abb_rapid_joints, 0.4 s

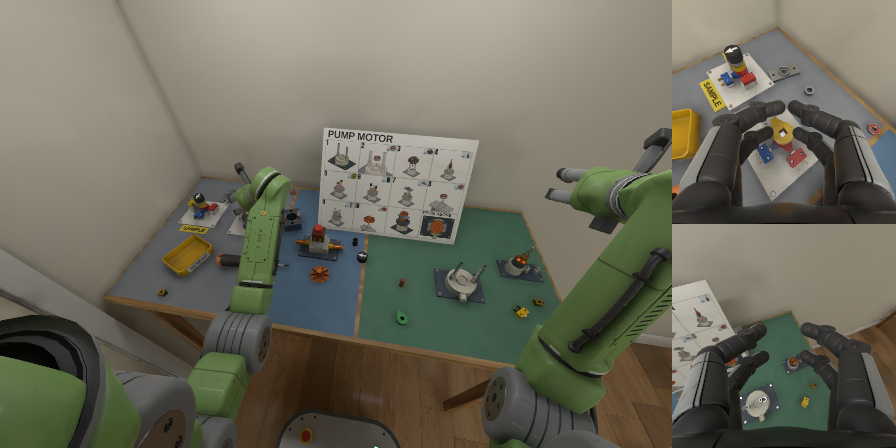R joints 23 -22 96 81 45 -125 134, 522 -376 317, 76 -30 -58, -37 -93 -1, 37, tips 18 -26 147, 18 26 147, -18 27 147, -18 -27 147. L joints 2 -3 61 60 -5 -99 162, 640 367 94, 48 60 -64, 78 -62 0, 2, tips 18 12 144, 18 -7 142, -18 -20 146, -18 19 146. Torso joints 620. Base. Camera 111 11 625, 66 10 -74, 15 -99 0
T_ROB_R: MoveAbsJ [22.5,-21.7,96.4,80.7,45.1,-125.5,134.3], vmax, fine, tool0;
T_ROB_R: g_MoveTo 36.6;
T_ROB_R: Set_thumb [18.4,-26.2,146.8];
T_ROB_R: Set_index [18.4,26.5,146.6];
T_ROB_R: Set_middle [-18.4,26.7,146.6];
T_ROB_R: Set_ring [-18.4,-26.8,146.8];
T_ROB_L: MoveAbsJ [2.4,-2.8,61.4,60.2,-5.3,-99.0,162.2], vmax, fine, tool0;
T_ROB_L: g_MoveTo 2.1;
T_ROB_L: Set_thumb [18.4,11.5,143.5];
T_ROB_L: Set_index [18.4,-6.6,141.8];
T_ROB_L: Set_middle [-18.4,-20.0,145.8];
T_ROB_L: Set_ring [-18.4,18.7,145.7];
Set_torso [620.2];
Set_base [0.0,0.0,0.0];

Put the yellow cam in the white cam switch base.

T_ROB_R: g_MoveTo 36.4;
T_ROB_R: Set_index [18.4,26.8,147.0];
T_ROB_R: Set_middle [-18.4,27.3,146.9];
T_ROB_R: Set_ring [-18.4,-27.1,147.0];
T_ROB_L: MoveAbsJ [2.4,-3.1,61.0,60.2,-5.6,-98.4,162.2], vmax, fine, tool0;
T_ROB_L: g_MoveTo 1.9;
T_ROB_L: Set_thumb [18.4,11.4,143.5];
T_ROB_L: Set_index [18.4,-6.5,141.8];
T_ROB_L: Set_middle [-18.4,-7.3,142.3];
T_ROB_L: Set_ring [-18.4,6.3,141.8];
Set_base [0.0,-0.1,0.0];
